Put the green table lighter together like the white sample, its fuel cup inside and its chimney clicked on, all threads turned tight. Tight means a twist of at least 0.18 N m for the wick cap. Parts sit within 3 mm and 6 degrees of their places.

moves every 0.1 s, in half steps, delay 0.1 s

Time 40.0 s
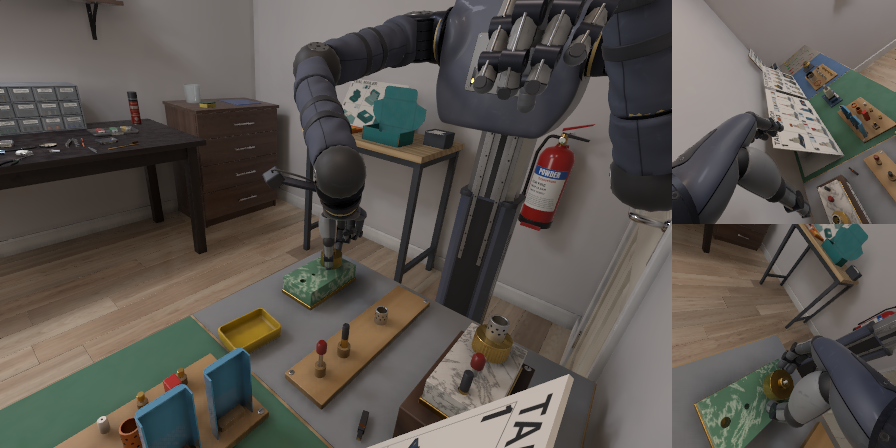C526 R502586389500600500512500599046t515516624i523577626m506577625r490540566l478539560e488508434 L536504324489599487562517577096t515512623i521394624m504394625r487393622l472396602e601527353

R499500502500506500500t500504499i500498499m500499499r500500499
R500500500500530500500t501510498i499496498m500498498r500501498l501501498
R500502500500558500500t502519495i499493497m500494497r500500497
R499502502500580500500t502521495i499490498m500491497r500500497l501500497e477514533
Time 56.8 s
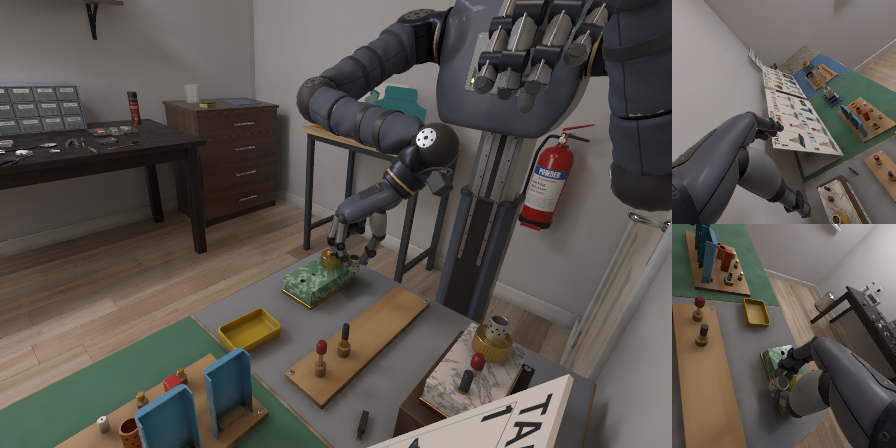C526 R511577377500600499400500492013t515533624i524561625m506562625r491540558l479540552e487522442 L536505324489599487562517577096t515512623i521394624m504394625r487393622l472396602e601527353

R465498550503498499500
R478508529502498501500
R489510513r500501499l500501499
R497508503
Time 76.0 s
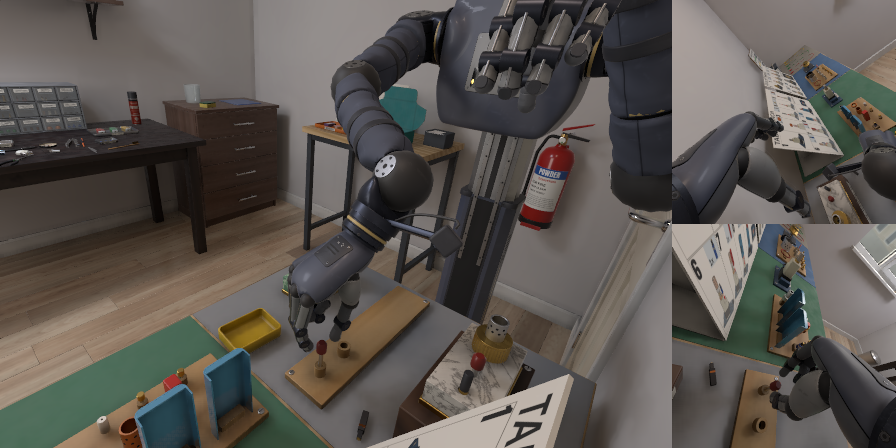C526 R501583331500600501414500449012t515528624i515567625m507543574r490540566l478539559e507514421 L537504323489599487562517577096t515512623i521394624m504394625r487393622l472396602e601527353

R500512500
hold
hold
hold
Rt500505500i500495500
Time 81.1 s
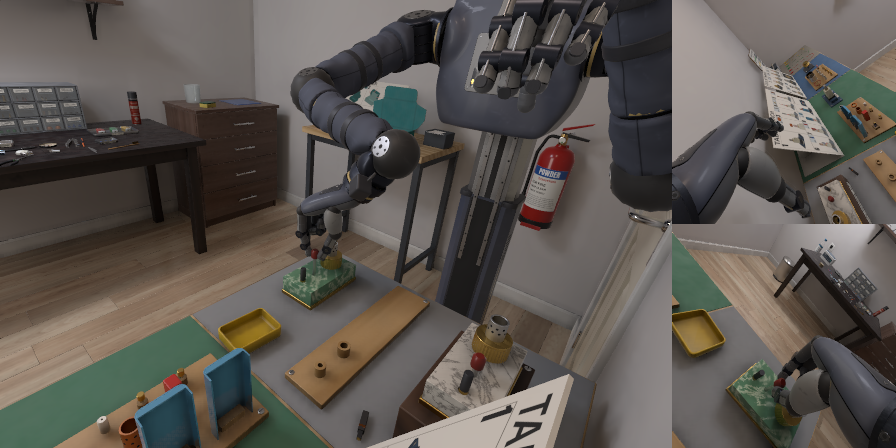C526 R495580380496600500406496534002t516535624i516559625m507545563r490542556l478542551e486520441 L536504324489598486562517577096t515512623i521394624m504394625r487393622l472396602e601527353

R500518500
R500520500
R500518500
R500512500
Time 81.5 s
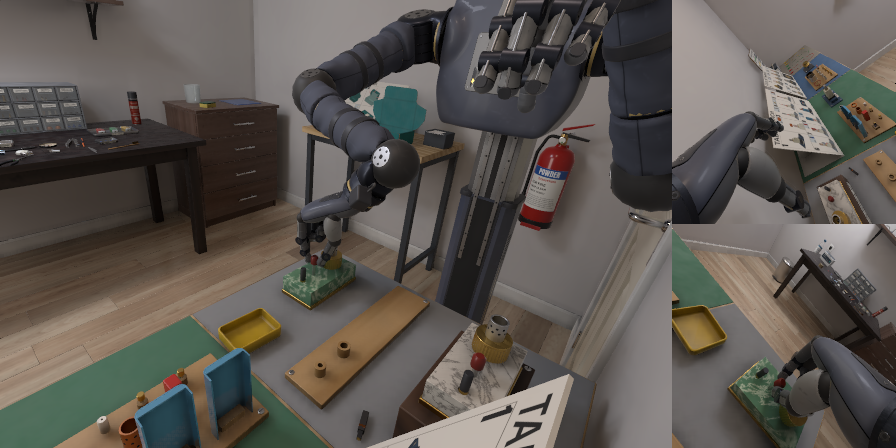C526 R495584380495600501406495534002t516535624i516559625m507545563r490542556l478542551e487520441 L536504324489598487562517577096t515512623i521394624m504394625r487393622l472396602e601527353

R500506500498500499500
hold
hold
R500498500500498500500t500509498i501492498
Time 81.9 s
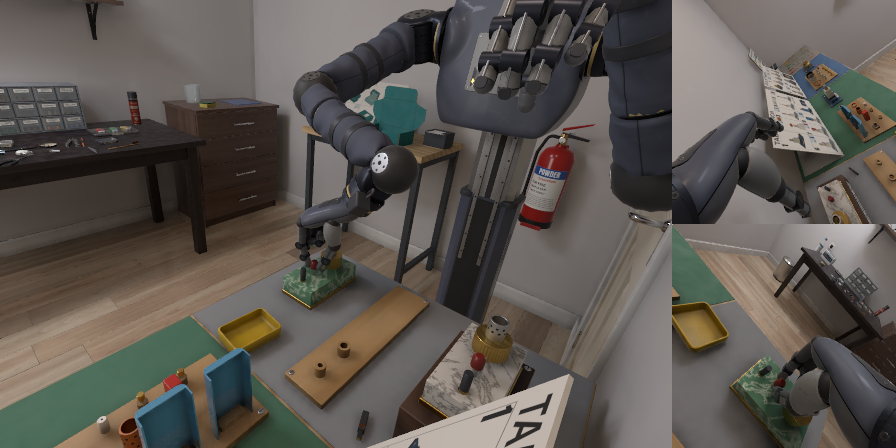C526 R495586380495600500406495534002t516535624i516559625m507545563r490542556l478542551e487521441 L536504324489599487562517577096t515512623i521394624m504394625r487393622l472396602e601527353

Rt500503499i500497499
Rt500499500i500501500
R499496502t500498500i500502500
R499480502t501497500i500503500
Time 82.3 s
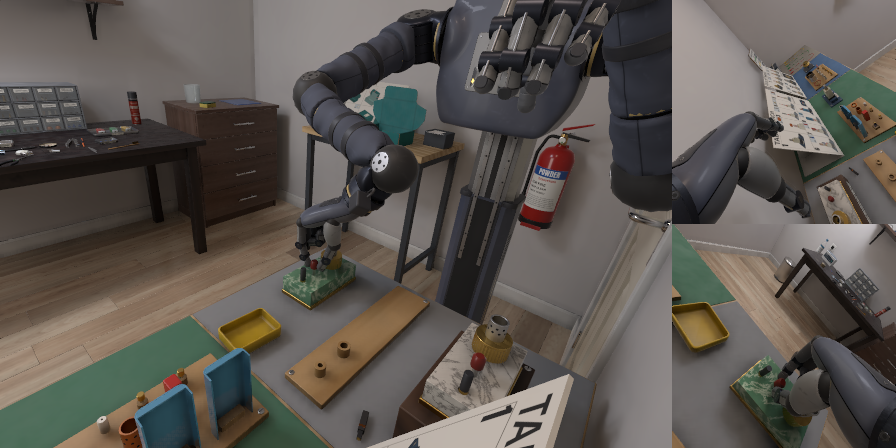C526 R495586380495600500406495533004t515534624i516560625m507545563r490542556l478542551e487521441 L536504323489599487562517577096t515512623i521394624m504394625r487393622l472396602e601527353

R501458503t500496500i499504500e487468496
R507434511t500490500i500510500m500498503r500500503l500499501e475436494
R513416525t499490500m500499504r500499504l501498505e467412498
R523418547i500507500m500500506r500498507l500499504e467410506
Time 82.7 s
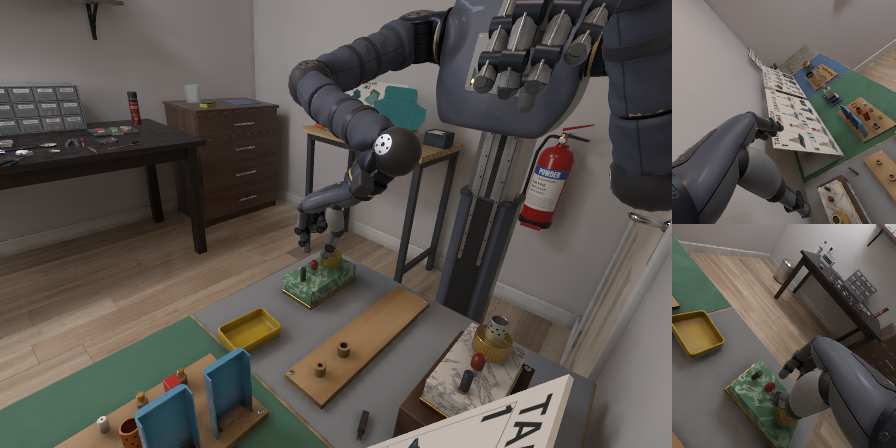C526 R495577381495600500406495533011t515529624i515565625m507545563r490542557l478541551e484514441 L536505323489599487562517577096t515512623i521394624m504394625r487393622l472396602e601527353

R529428562m499500506l500499503e471414512
R527442561m499500506r500499505l500500502e480420510
R522458549503500499500m500499505r500500502e490432505
R512478527r500500502l501500502
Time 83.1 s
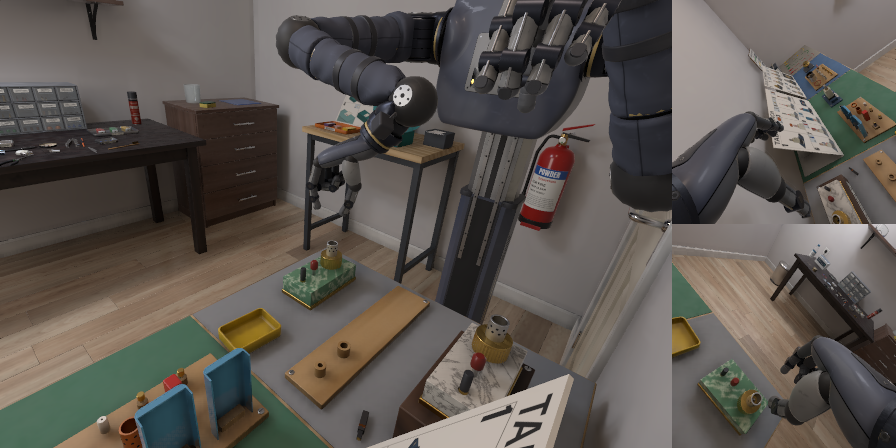C526 R501560394495600500406495533022t515521624i515572625m506544572r490540564l478540556e477492443 L536504324489598487562517577096t515512623i521394624m504394625r487393622l472396602e601527353

Rm500500502
Rl500500502
R500500500l500500502
R502500501
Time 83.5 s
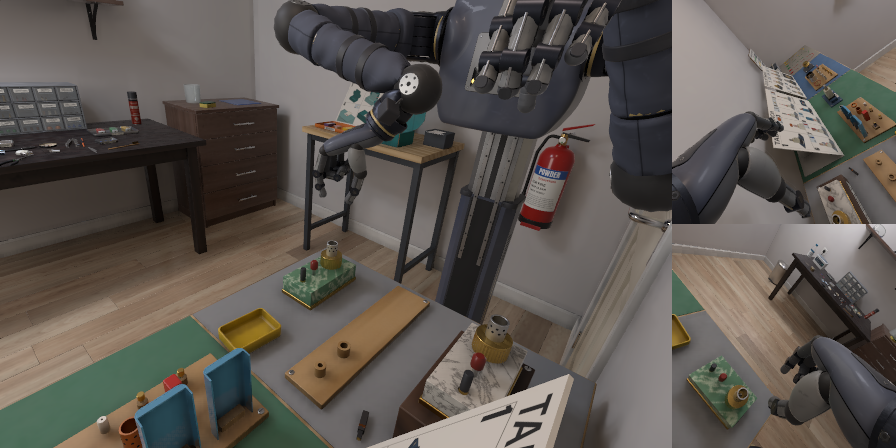C526 R502558396495600501406495533022t515521624i515572625m506544574r490540566l478539558e477490443 L536504323489599487562517577096t515512623i521394624m504394625r487393622l472396602e601527353

hold
hold
hold
hold
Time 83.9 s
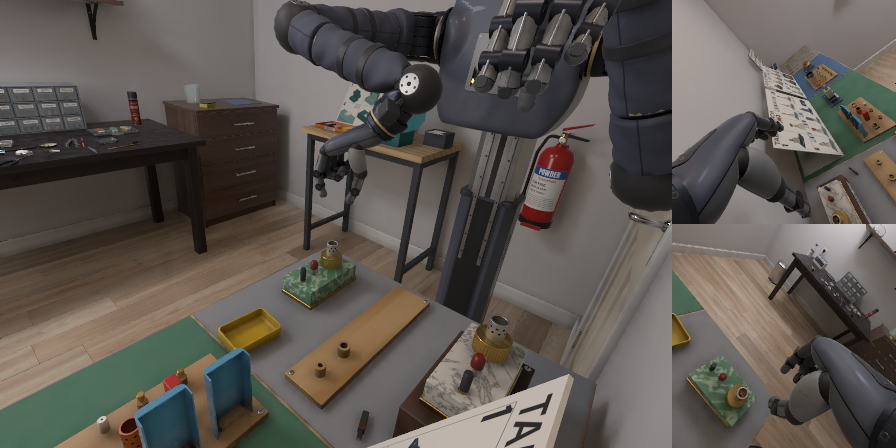C526 R502558396495600501406495533022t515521624i515572625m506544574r490540566l478539560e477491443 L537504324489598487562517577096t515512623i521394624m504394625r487393622l472396602e601527353

hold
hold
hold
hold
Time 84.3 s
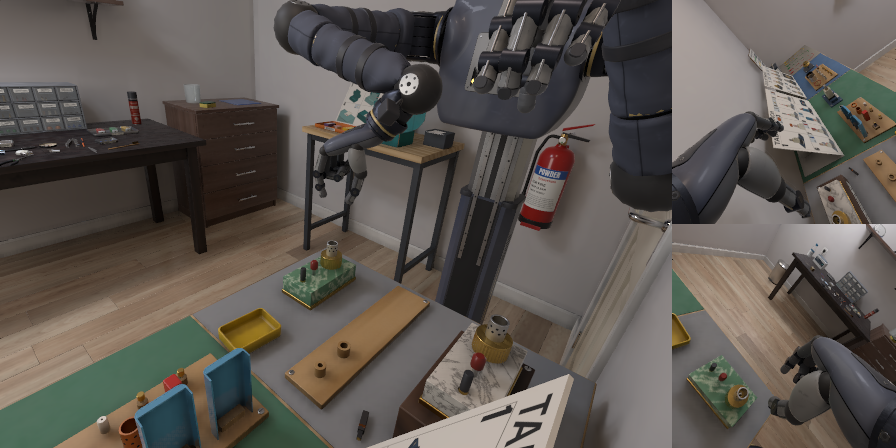C526 R502558396495600501406495533022t515521624i515572625m506544574r490540566l478539560e477491443 L536504324489599487562517577096t515512623i521394624m504394625r487393622l472396602e601527353

hold
hold
hold
hold
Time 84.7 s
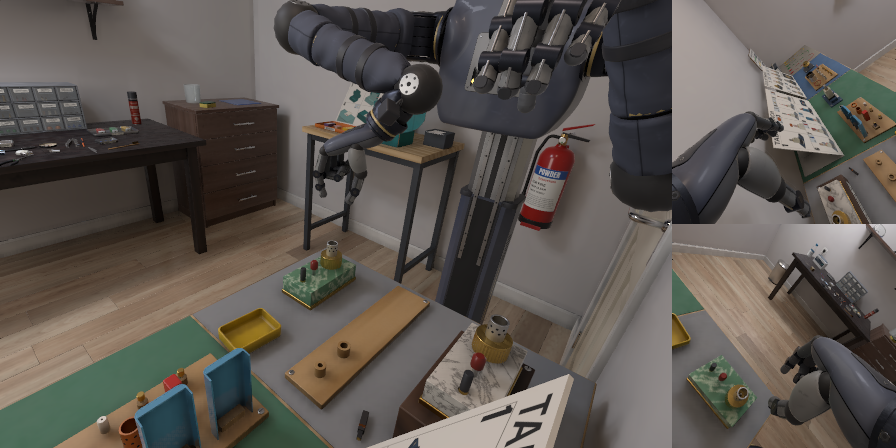C526 R502558396495600501406495533022t515521624i515572625m506544574r490540566l478539560e477491443 L537504324489598487562517577096t515512623i521394624m504394625r487393622l472396602e601527353

done
